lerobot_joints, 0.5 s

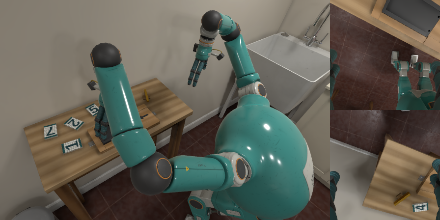R joints 162 65 -71 105 136 -110 -4, 356 -105 215, 0 0 -100, 0 100 0, 126, tips 0 -75 146, 12 74 147, -12 74 147. L joints 170 81 -100 82 -60 115 -52, 494 305 214, 0 0 -100, 0 -100 0, 126, tips 0 75 145, 12 -74 147, -12 -74 147. Torso joints 263. Base. Camera 175 623 715, 29 -64 -71, -87 -48 8
{"right_j1.pos": 162.3, "right_j2.pos": 65.3, "right_j3.pos": -70.6, "right_j4.pos": 104.8, "right_j5.pos": 135.9, "right_j6.pos": -110.3, "right_j7.pos": -3.6, "right_grip.pos": 100, "right_thumb_x.pos": 0.0, "right_thumb_y.pos": -74.9, "right_thumb_z.pos": 145.6, "right_index_x.pos": 11.5, "right_index_y.pos": 73.6, "right_index_z.pos": 146.7, "right_middle_x.pos": -11.5, "right_middle_y.pos": 73.6, "right_middle_z.pos": 146.7, "left_j1.pos": 169.6, "left_j2.pos": 80.7, "left_j3.pos": -100.2, "left_j4.pos": 81.6, "left_j5.pos": -59.6, "left_j6.pos": 115.2, "left_j7.pos": -52.3, "left_grip.pos": 100, "left_thumb_x.pos": 0.0, "left_thumb_y.pos": 75.1, "left_thumb_z.pos": 145.4, "left_index_x.pos": 11.5, "left_index_y.pos": -74.1, "left_index_z.pos": 146.5, "left_middle_x.pos": -11.5, "left_middle_y.pos": -74.1, "left_middle_z.pos": 146.5, "t1.pos": 262.7, "forward.pos": 0.0, "left.pos": 0.0, "turn_left.pos": 0.0}

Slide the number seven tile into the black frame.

{"right_j1.pos": 162.2, "right_j2.pos": 65.4, "right_j3.pos": -70.6, "right_j4.pos": 104.8, "right_j5.pos": 135.9, "right_j6.pos": -110.4, "right_j7.pos": -3.7, "right_grip.pos": 100, "right_thumb_x.pos": 0.0, "right_thumb_y.pos": -74.9, "right_thumb_z.pos": 145.6, "right_index_x.pos": 11.5, "right_index_y.pos": 73.6, "right_index_z.pos": 146.8, "right_middle_x.pos": -11.5, "right_middle_y.pos": 73.6, "right_middle_z.pos": 146.8, "left_j1.pos": 169.6, "left_j2.pos": 80.6, "left_j3.pos": -100.2, "left_j4.pos": 81.6, "left_j5.pos": -59.6, "left_j6.pos": 115.1, "left_j7.pos": -52.3, "left_grip.pos": 100, "left_thumb_x.pos": 0.0, "left_thumb_y.pos": 75.1, "left_thumb_z.pos": 145.4, "left_index_x.pos": 11.5, "left_index_y.pos": -74.1, "left_index_z.pos": 146.5, "left_middle_x.pos": -11.5, "left_middle_y.pos": -74.1, "left_middle_z.pos": 146.5, "t1.pos": 262.7, "forward.pos": 47.8, "left.pos": 79.0, "turn_left.pos": -6.4}
